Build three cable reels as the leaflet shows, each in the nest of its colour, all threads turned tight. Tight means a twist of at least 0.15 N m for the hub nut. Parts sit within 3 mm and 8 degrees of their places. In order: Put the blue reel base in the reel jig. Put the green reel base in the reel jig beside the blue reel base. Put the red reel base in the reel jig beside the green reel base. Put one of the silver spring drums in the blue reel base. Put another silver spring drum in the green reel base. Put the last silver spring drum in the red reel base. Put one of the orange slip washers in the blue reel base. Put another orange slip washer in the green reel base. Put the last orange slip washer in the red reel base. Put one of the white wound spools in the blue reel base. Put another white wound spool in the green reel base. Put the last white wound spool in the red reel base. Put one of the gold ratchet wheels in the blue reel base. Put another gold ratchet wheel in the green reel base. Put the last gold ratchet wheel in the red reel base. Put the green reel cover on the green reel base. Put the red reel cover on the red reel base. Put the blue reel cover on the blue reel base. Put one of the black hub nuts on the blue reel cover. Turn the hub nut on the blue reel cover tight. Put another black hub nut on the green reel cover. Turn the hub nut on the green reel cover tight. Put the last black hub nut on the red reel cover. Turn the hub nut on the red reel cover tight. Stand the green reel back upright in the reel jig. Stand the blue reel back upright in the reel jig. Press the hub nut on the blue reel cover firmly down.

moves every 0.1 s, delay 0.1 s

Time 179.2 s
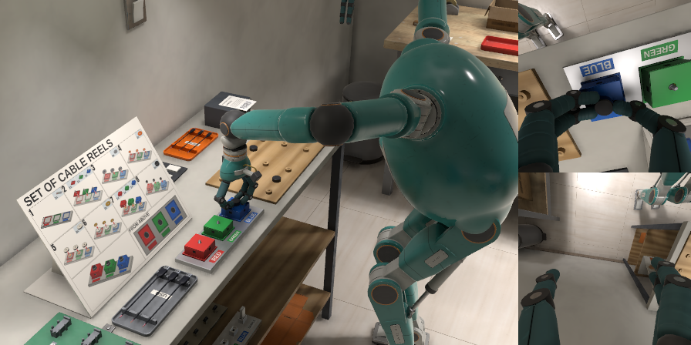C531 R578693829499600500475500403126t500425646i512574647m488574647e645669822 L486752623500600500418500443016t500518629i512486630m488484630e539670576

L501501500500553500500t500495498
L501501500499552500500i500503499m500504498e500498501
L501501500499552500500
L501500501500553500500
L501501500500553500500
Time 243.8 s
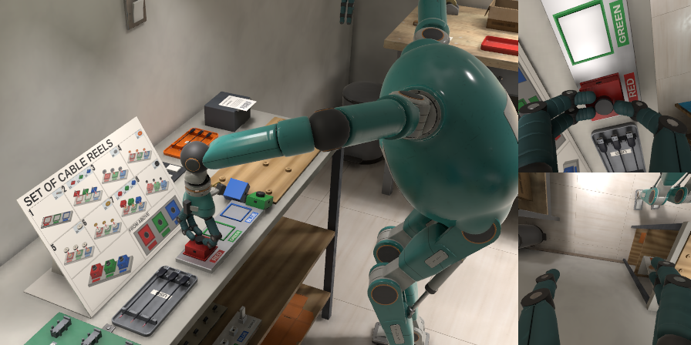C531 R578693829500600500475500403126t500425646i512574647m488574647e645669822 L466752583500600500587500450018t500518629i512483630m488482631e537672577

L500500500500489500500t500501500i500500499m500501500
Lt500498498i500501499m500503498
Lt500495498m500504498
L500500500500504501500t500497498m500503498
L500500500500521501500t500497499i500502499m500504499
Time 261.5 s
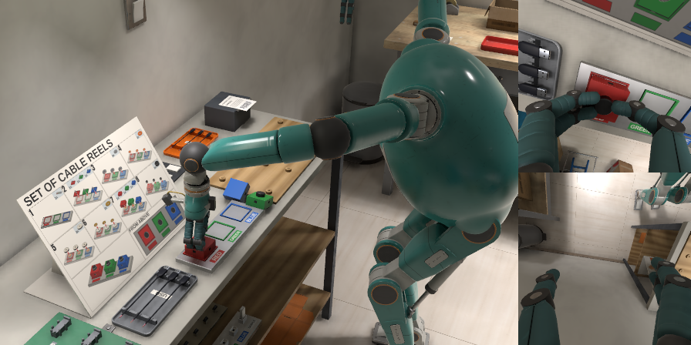C531 R578693829500600500475500403126t500425646i512574647m488574647e645669822 L465752583500600500519500598015t500517629i512486630m488483631e537677575

Lt500503500i500498500m500498500
Lt500504500i500496500m500496500
Lt500504500i500495500m500495500
Lt500504500i500494500
Lt500502500m500498499
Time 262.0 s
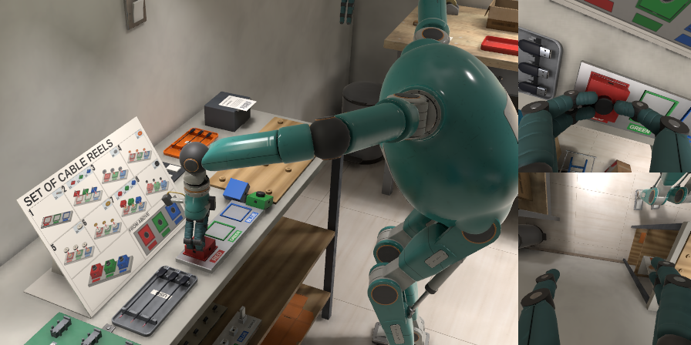C531 R578693829499600500475500403126t500425646i512574647m488574647e645669822 L465752583500600500517500598026t500522629i512481630m488478631e537677575

L500499500
L500494500t500500501
L500487500t500503501i500496501m500497500
L501476500t500511502i500488503m500488503
L504467501t500514507i500485508m500485508
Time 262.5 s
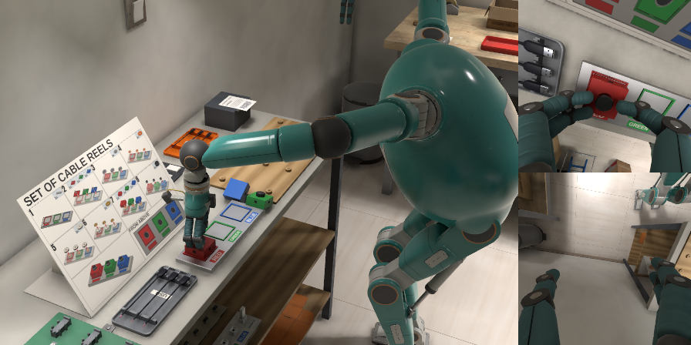C531 R578693829500600500475500403126t500425646i512574647m488574647e645669822 L465747583500600500517500598035t500527630i512475631m488474631e538675575

L510461504
L516458506i500493505
L521464507
L522472507
L517482506
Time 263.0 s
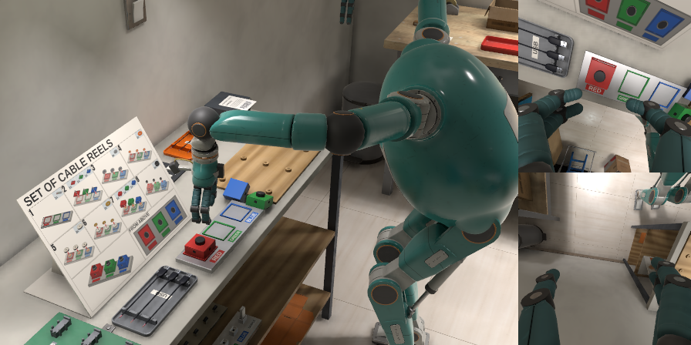C531 R578693829500600500475500403126t500425646i512574647m488574647e645669822 L473729585499600500518500598058t500538637i512462639m488462638e547671570

L510491504
L505497502t500502501
hold
Lt500501501
hold
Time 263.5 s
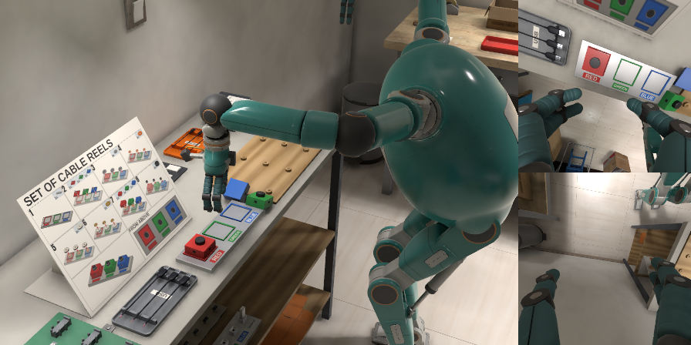C531 R578693829500600500475500403126t500425646i512574647m488574647e645669822 L477725587500600500518500598060t500539638i512462639m488462638e549670568

L500500501t500498497i500504494m500504494
L502501505499502500500t500488492i500512492m500512492
L506502511499506500500i500512493m500512493
L510504519498510500500i500511497m500510497
L513505525497514500500t500496498i500506499
L515506529497516500500
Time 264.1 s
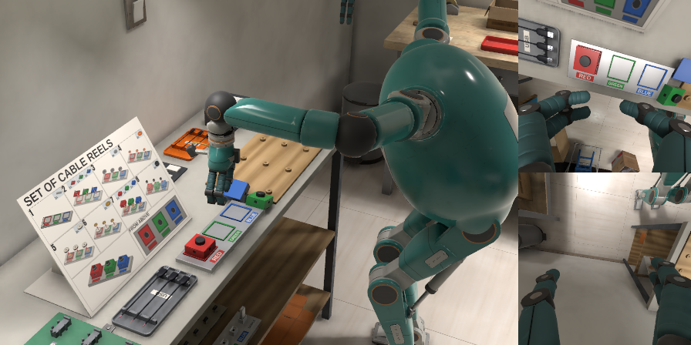C531 R578693829500600500475500403126t500425646i512574647m488574647e645669822 L481726595500600497531503595034t500527630i512476631m488476631e550670568

L515506530497516501500t500498500
L515507530498517501500t500497500
L516509530498517500500
L516510530497517500500
L515510530497517500500
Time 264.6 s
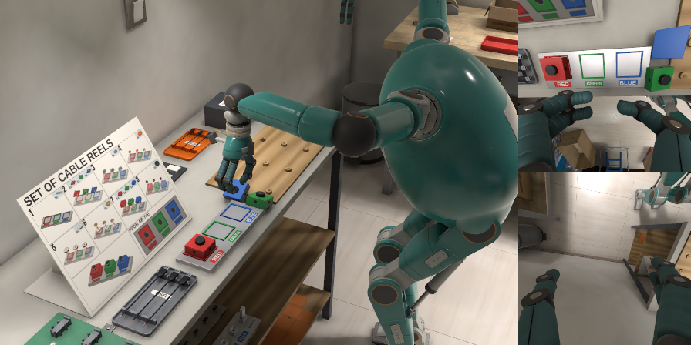C531 R578693829500600500475500403126t500425646i512574647m488574647e645669822 L489731611496600492559509580030t500524629i512477631m488477631e549670569

L514511529496517500500
L514513528496517500500
L514515527496516500500
L514517526495516500500e485497513
L513519526494516500500
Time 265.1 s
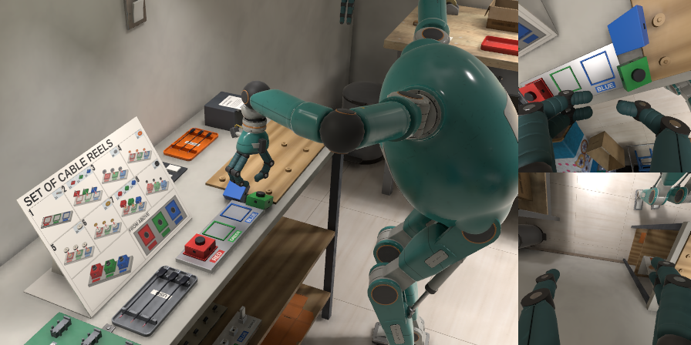C531 R578693829500600500475500403126t500425646i512574647m488574647e645669822 L497738626493599485581515557029t500524629i512477631m488477631e542670573

L512520525494516499500
L511521523494514499500
L509519520494513500500
L507514514495510500500
L505510509497506500500
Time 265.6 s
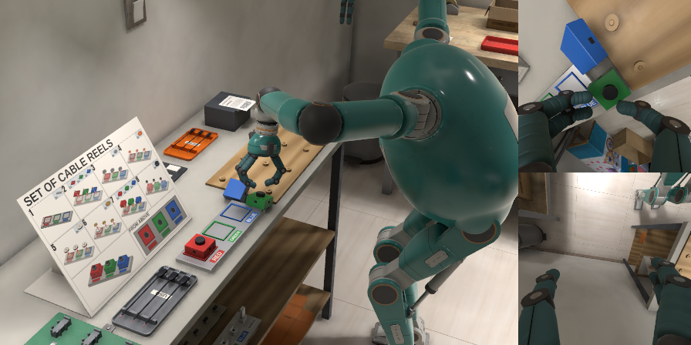C531 R578693829500600500475500403126t500425646i512574647m488574647e645669822 L502748637488596476593519533029t500524629i512477631m488477631e532671583

L503505505499503500500
hold
hold
hold
L500503498498500501500
L500506496496500502500
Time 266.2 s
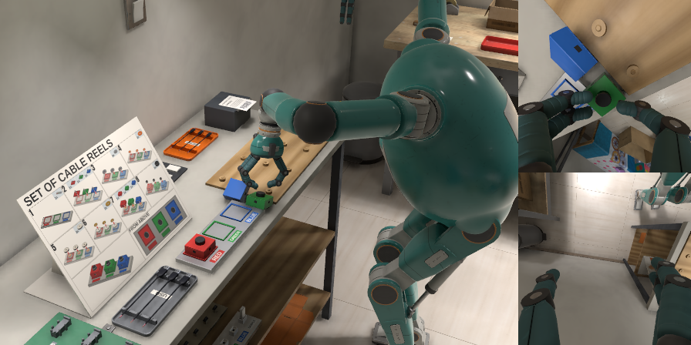C531 R578693829500600500475500403126t500425646i512574647m488574647e645669822 L503749638487596475593520530029t500524629i512477631m488477631e530672585

L499509495
L498510496
L499509497
L499506498t500497500i500504500m500504500
L499504499t500490500i500510500m500510500
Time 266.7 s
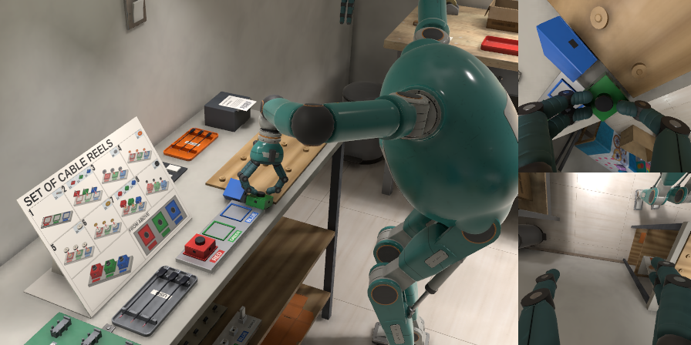C531 R578693829500600500475500403126t500425646i512574647m488574647e645669822 L502754636486595472593522529029t500524629i512477631m488477631e529674585

Lt500499499i500502499m500502499
L500501500t500499500i500503500m500502500
Lt500502499i500501499m500501499
Lt500498499i500504499m500505499
Lt500495498i500506498m500506498
Lt500494497i500506497m500506497
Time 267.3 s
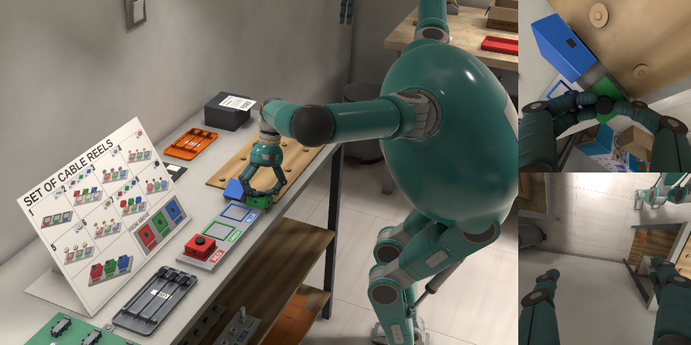C531 R578693829500600500475500403126t500425646i512574647m488574647e645669822 L502755636486595472593522529017t500519629i512485630m488485630e529674585

Lt500493497i500506498m500506498
L500499500
L500493501
L500486500502500499500i500507497
L498485497506500497500m500506497
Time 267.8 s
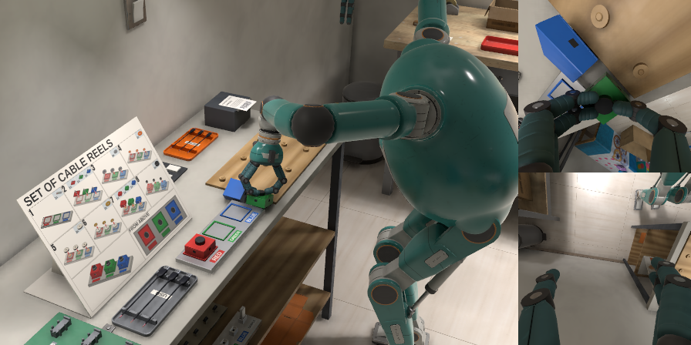C531 R578693829500600500475500403126t500425646i512574647m488574647e645669822 L502751636487596474593521529016t500518628i512485631m488485630e530673584

L497487493511499494500
L496490490514499493500
L494491487514500493500
L490491480514500493500
L485492473513500494500
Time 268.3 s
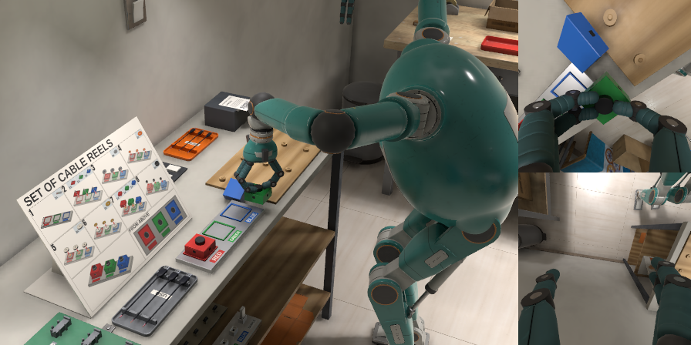C531 R578693829499600500475500403126t500425646i512574647m488574647e645669822 L499746630498600496594503533016t500519628i512485631m488485630e542672573

L478495467
L473497464500500500500
L468498465497500501500
L466499468e494498505
L469503471
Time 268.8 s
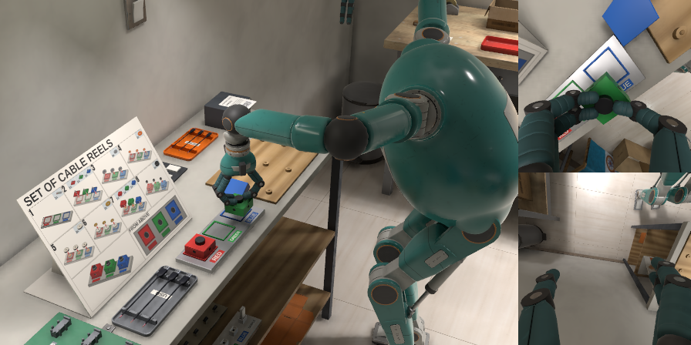C531 R578693829499600500475500403126t500425646i512574647m488574647e645669822 L483745610500600501594499533016t500519628i512485631m488485630e545673570

L473505474
L481508480500500500500
L488507487
L495504493
hold
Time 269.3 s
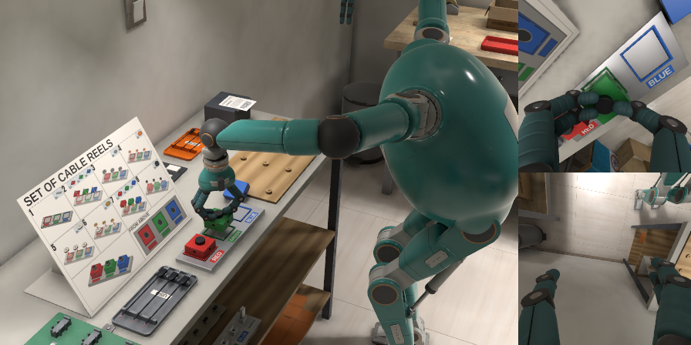C531 R578693829500600500475500403126t500425646i512574647m488574647e645669822 L475748602500600501594499533016t500519628i512485631m488485630e542674572

hold
hold
L500502502499501501500
L501505503499502501500
L501507502
L501508501
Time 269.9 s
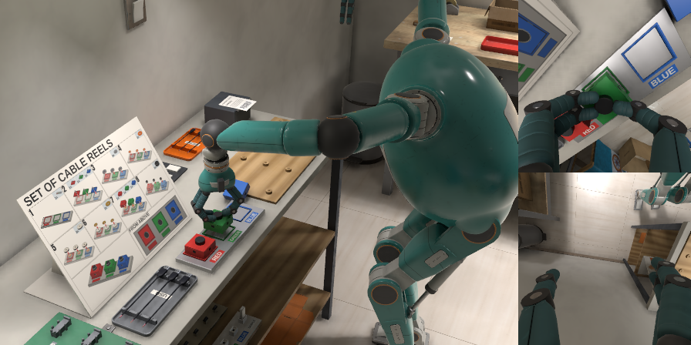C531 R578693829500600500475500403126t500425646i512574647m488574647e645669822 L476749603499600500595501531016t500519628i512485631m488485630e542675572

L500507500
L500505500
L500503500
L500503500t500495498i500505497m500505498
Lt500498499i500502499m500502499
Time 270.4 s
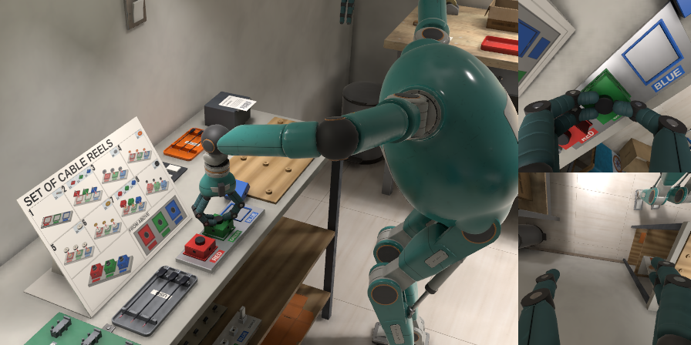C531 R578693829500600500475500403126t500425646i512574647m488574647e645669822 L476752603499600500595501531016t500519628i512485630m488485630e541675572

Lt500501500i500499500m500499500
Lt500502500i500498500m500498500
Lt500503500i500496500m500496500
Lt500505500i500495500m500496500
Lt500506501i500494500m500493500
Lt500503501m500495500
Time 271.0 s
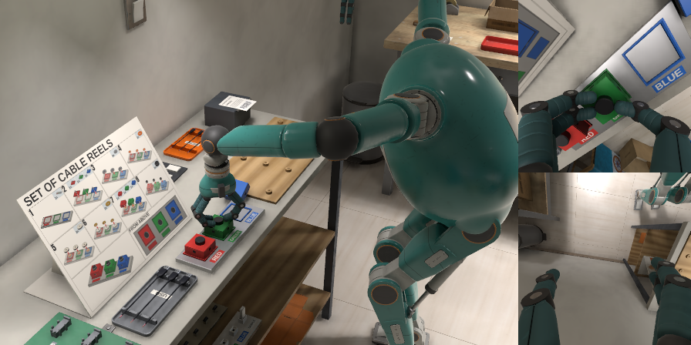C531 R578693829500600500475500403126t500425646i512574647m488574647e645669822 L476753603499600500595501531027t500524629i512480631m488480631e541675573

Lt500500501m500497500
hold
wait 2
L500496500
L500492500
L500487500
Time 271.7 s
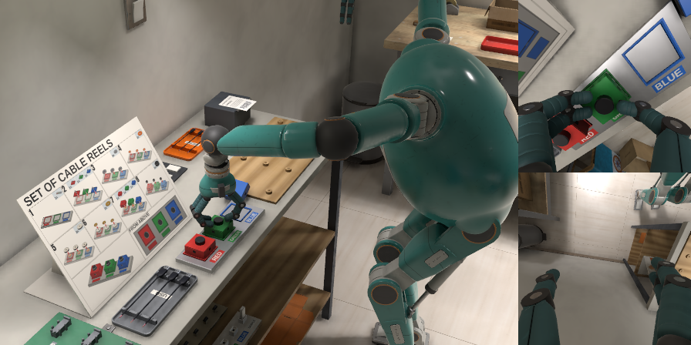C531 R578693829500600500475500403126t500425646i512574647m488574647e645669822 L476751603499600500595501531030t500524630i512477631m488477631e541675572

L500484501t500504500i500496500m500496500
L501484506500503500500t500511502i500488504m500488504
L503487512500507500500t500514508i500487508m500487508
L505487521500512499500t500512509i500489508m500489508
L507485529499516498500i500493505m500493505
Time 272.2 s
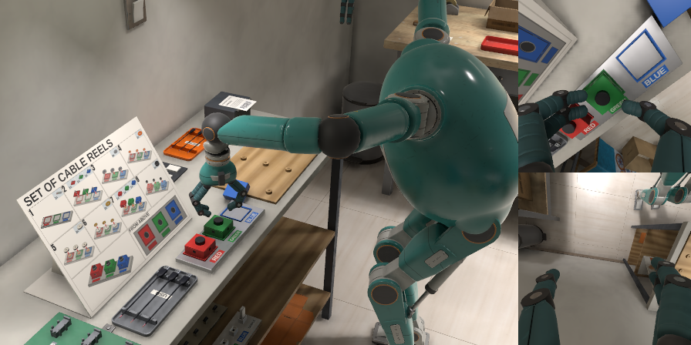C531 R578693829500600500475500403126t500425646i512574647m488574647e645669822 L477744606499600500597501525053t500535635i512466636m488466636e542673573

L508487534498517499500
L509491536498518500500
L510496537499519500500e488495513
L510500538499519500500
L509505537498518500500
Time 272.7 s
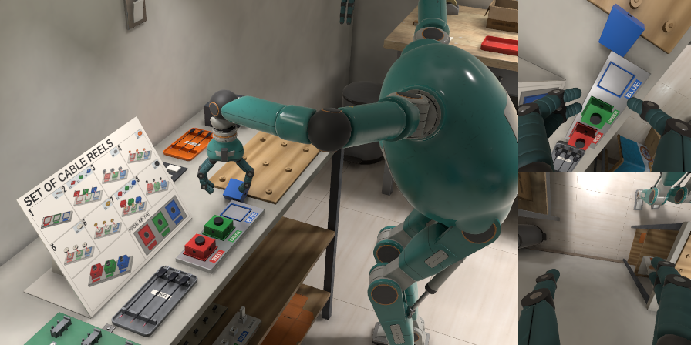C531 R578693829500600500475500403126t500425646i512574647m488574647e645669822 L481739625500600497600500491062t500540640i512461640m488461640e536671579

L508508536498518500500
L508510533498517500500
L507511528499515501500
L505510521499512501500
L504507514499508500500
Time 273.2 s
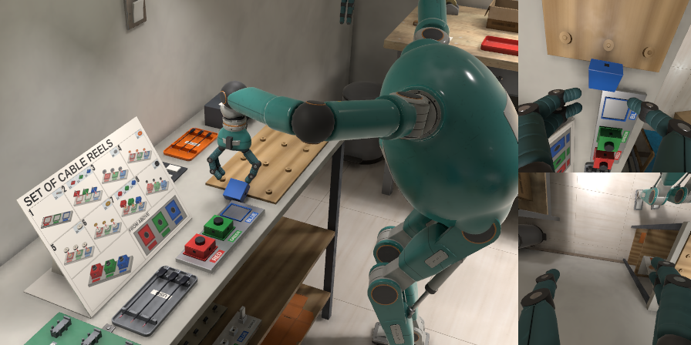C531 R578693829500600500475500403126t500425646i512574647m488574647e645669822 L485744643497600494591500459062t500540639i512461640m488461640e528673587

L502503506500504500500
hold
L500500500
hold
hold
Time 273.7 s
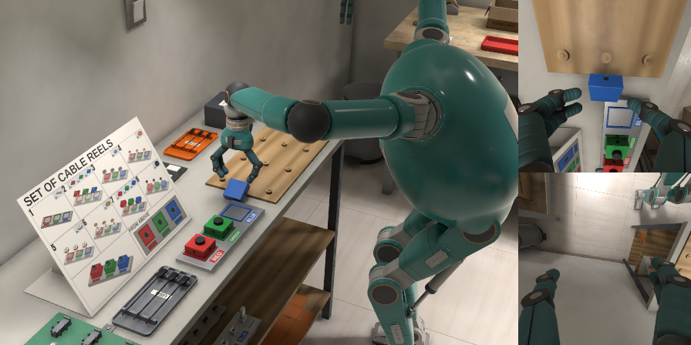C531 R578693829500600500475500403126t500425646i512574647m488574647e645669822 L486745645497600494590500456062t500540639i512461640m488461640e527673588

hold
L501504500501500499500
L501509501503501499500e501499499
L501514501e500502499
L501517500e498504501
L500518500e497505502
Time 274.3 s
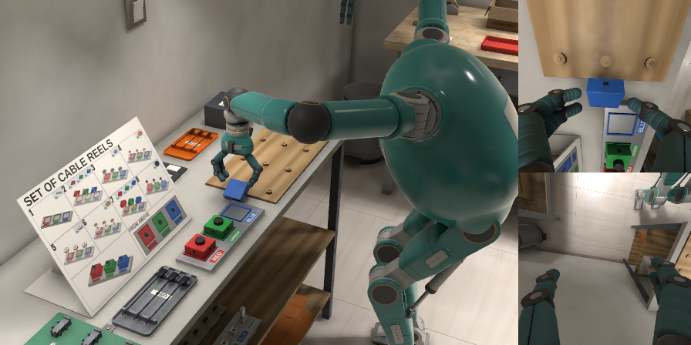C531 R578693829499600500475500403126t500425646i512574647m488574647e645669822 L486751646498600496589500455062t500540639i512461640m488461640e527674588

L500515500e497506502
L500512500
L500508500t500498497i500504494m500504494
L500505500t500495492i500510491m500510491
L500503500t500495493i500505493m500505493
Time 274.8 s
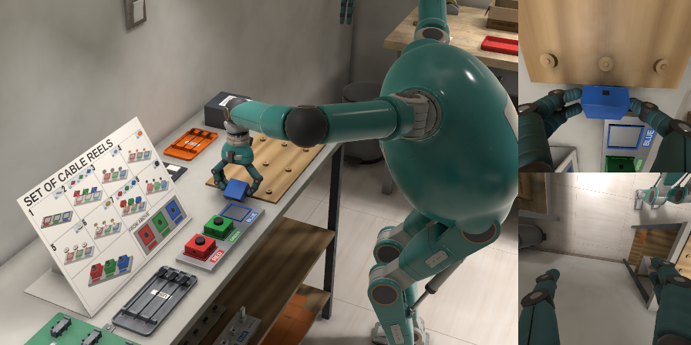C531 R578693829500600500475500403126t500425646i512574647m488574647e645669822 L486756646498600496589500455054t500537636i512466635m488466635e526676588

Li500504496m500504496
L500501500t500498503i500499501m500499501
Lt500496504i500503501m500503501
Lt500491502i500506500m500506500
Lt500490500i500508499m500508499
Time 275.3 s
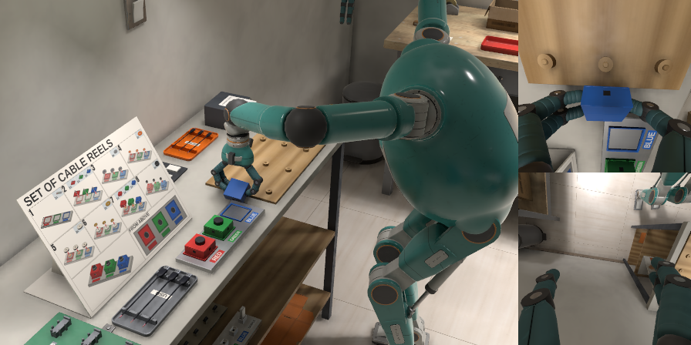C531 R578693829499600500475500403126t500425646i512574647m488574647e645669822 L486757646498600496589500455050t500535636i512468633m488468633e526677588

Lt500490497i500509496m500508496
L500499500t500489494i500508495m500508495
L500491500
L501482503501500499500i500506497m500506497
L506476513506500497500t500489496
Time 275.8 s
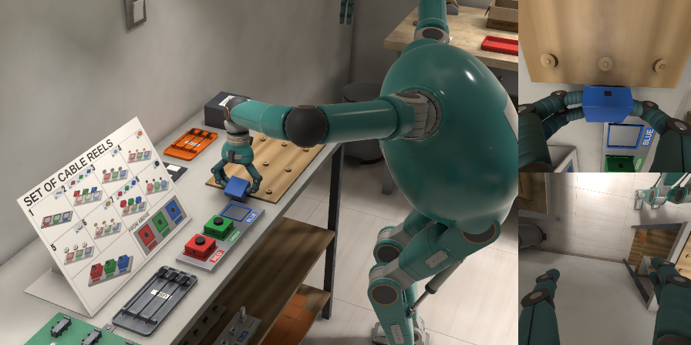C531 R578693829500600500475500403126t500425646i512574647m488574647e645669822 L486753646499600497589500455049t500535635i512469630m488469630e527675588

L511474523511499495500
L515480528514499493500
L515487530516499492500
L515494531517499492500e500503499
L515497530517499492500e500503499
